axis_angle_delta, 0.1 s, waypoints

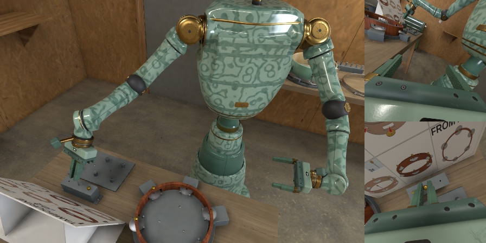R 461 -631 928, 42 -26 -87, -54 -84 -1, 11. L 383 120 885, -28 -96 -7, -95 26 15, 110. Base. Camera 953 -275 1590, -77 2 -63, -1 100 4

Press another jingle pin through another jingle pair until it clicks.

right position: -0.1 1.7 3.4; rotation: 0.78 0.41 0.48 0.4; gripper: 0.0
left position: 0.0 0.0 0.0
base: 0.0 0.0 0.0
